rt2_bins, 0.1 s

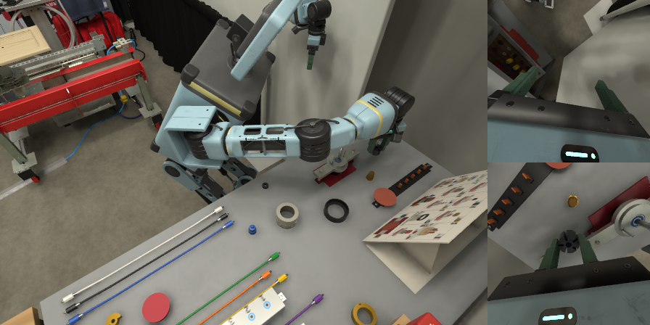R 631 -23 101, 1 0 -100, -90 -43 -1, 36. L 338 382 179, 0 0 -100, 0 100 0, 110. Base. Camera 388 -827 884, -20 61 -77, 96 27 -4

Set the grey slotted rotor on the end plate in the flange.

0 117 123 140 127 129 97 255 128 128 128 128 128 128 0 128 128 128
